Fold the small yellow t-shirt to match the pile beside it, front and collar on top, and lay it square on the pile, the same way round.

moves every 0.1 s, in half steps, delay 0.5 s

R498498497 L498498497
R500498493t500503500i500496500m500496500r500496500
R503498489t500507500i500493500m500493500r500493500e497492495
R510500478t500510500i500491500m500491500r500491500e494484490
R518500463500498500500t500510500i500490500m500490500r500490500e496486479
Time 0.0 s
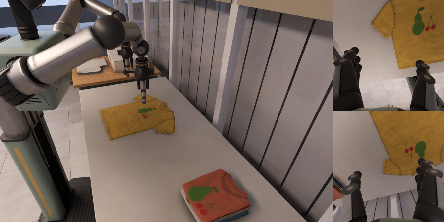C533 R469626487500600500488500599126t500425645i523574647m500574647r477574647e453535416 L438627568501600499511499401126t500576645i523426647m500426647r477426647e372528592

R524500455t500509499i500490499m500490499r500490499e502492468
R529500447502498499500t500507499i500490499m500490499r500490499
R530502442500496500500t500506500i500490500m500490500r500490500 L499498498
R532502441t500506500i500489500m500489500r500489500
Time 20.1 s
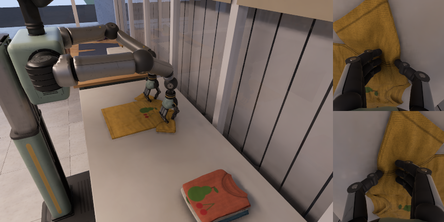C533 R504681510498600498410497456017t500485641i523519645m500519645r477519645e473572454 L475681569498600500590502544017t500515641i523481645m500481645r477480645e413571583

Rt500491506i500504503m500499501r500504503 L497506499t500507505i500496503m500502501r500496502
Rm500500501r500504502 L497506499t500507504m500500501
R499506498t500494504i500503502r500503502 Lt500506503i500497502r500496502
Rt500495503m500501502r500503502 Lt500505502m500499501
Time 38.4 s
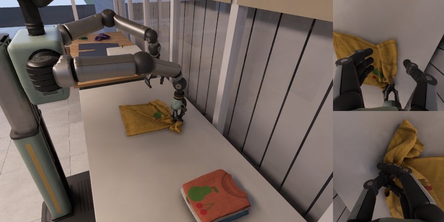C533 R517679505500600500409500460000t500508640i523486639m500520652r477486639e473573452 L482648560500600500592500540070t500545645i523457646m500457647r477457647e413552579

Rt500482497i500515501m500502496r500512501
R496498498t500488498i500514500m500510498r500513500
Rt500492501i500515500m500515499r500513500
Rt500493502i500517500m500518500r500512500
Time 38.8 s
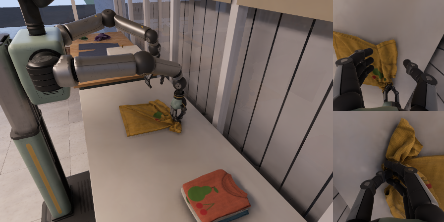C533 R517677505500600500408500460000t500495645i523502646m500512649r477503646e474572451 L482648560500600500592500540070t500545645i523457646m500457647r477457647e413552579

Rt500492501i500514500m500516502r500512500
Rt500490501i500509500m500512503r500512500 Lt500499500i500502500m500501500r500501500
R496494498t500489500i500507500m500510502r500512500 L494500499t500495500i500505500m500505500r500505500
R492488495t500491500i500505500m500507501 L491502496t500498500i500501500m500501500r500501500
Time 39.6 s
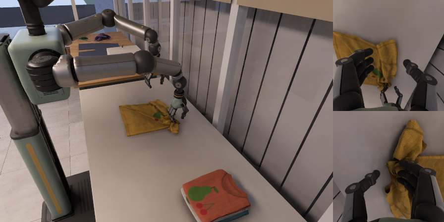C533 R517676505500600501408500460047t500468645i523534646m500532646r477531646e474571450 L482648560500600500592500540069t500544645i523458646m500457647r477458647e412552580

R465444484 L461516486i500499500m500499500r500499500
R461448482 L458516486500502500500
R459462483 L458518486
R456478482498500501500 L458518486500502500500
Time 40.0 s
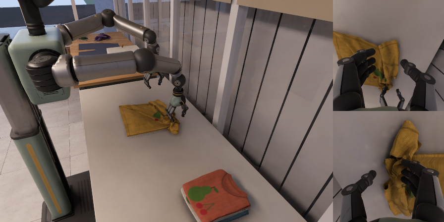C533 R514671503501600501408501460059t500461645i523537646m500537646r477537646e475566445 L478649559500600500592500540057t500537645i523463646m500462646r477463647e410552583

R454490482498502501500 L458518486
R454496482 L458518486501502502500
R452498480501502502500 L458518486
R450500479501502502500 L458518486500502500500
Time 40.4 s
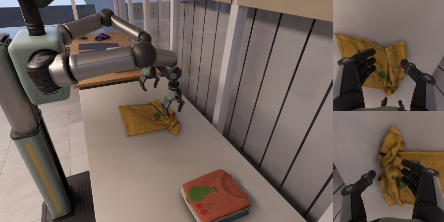C533 R507659500501600501408501460059t500461645i523538646m500538646r477537646e476558436 L470653556500600500592500539059t500539644i523462646m500462646r477462647e407553587

R445504480500504500500 L458518486
R446504481 L458518486498502501500
R445506480498502501500 L458518486
R443508479e501500486 L460518485500502500500e495508508
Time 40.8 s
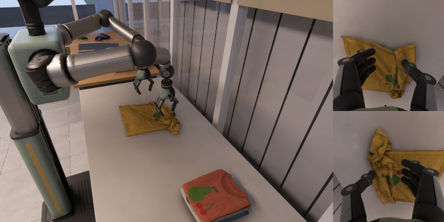C533 R497658496501600500408501461059t500461645i523538646m500538646r477537646e476557429 L461658553500600501593500537060t500540644i523462646m500462646r477462647e404555590

R440512478500502500500e501502486 L460516485e496504505
R439516477500504500500e502510487 L458516486500502500500
R436520476e503516489 L457518487
R434522477501502502500e502518492 L458518486500502500500
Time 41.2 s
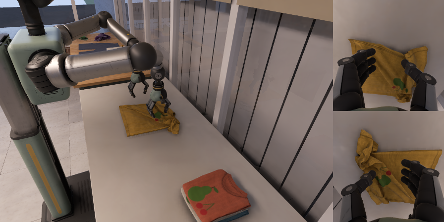C533 R486659492501600500407501463059t500461645i523538646m500538646r477537646e477557424 L452662550500600500593500536060t500540644i523462646m500462646r477462647e402557594

R435528479501502502500e502520496 L461518486
R438530479500502500500 L464516487500502500500
R446526481500502500500 L468514489
R457522484500502500500 L474510492
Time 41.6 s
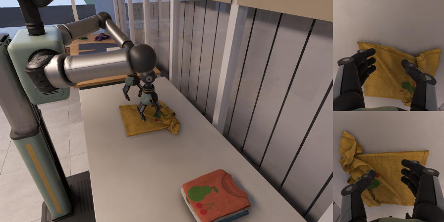C533 R473662487501600500406501465059t500461645i523538646m500538646r477537646e477559420 L444666547500600500594500535060t500540644i523462646m500462646r477462647e400558596

R470516490 L482506494
R481510493 L490504495500502500500
R491504496 L493502497
hold
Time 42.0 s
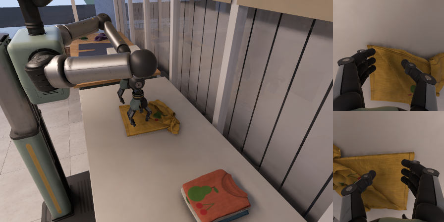C533 R459668482500600500406500466059t500461645i523538646m500538646r477537646e478563420 L436670545500600500594500534060t500540644i523462646m500462646r477462647e399561597

hold
hold
hold
R498498501 L500498500
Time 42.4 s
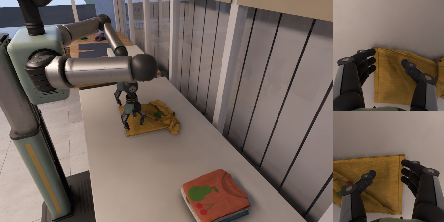C533 R454671480500600500406500467059t500461645i523538646m500538646r477537646e478565420 L433671543500600500594500533060t500540644i523462646m500462646r477462647e399562597

hold
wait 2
R499506498 L499504498
R499512498498500501500 L498512497501500502500
R499518498 L500518496499500503500
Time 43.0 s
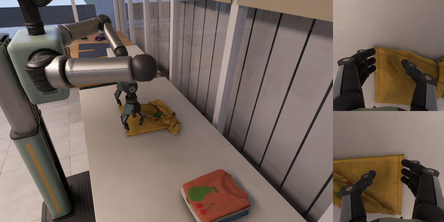C533 R454671481500600500406500467059t500461645i523538646m500538646r477537646e478565420 L433671544500600500594500533060t500540644i523462646m500462646r477462647e399562597

R499522498499500503500 L500520496
R499522498 L500522496
R498520497 L501520494499500503500
R498518497498500501500 L501518494
R501514497 L500514496
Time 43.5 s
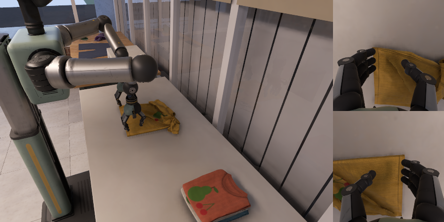C533 R454674481500600499406499467059t500461645i523538646m500538646r477537646e478567421 L433674543499600500594501533060t500540644i523462646m500462646r477462647e400563597

R500508500 L499506498
hold
R497498499
hold
